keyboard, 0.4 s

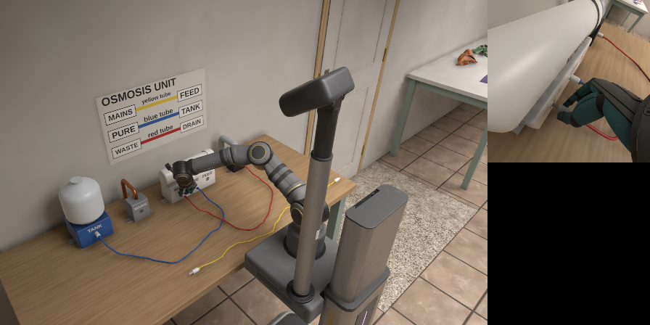R -241 1025 1260, -46 88 10, 71 29 64, 4, tips 13 27 104, 13 50 105, 6 38 52. Base. Camera 1074, 1 56 83, 100 -2 0

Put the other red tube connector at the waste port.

> x4 thumb 2 5 -3 index 1 -4 -2
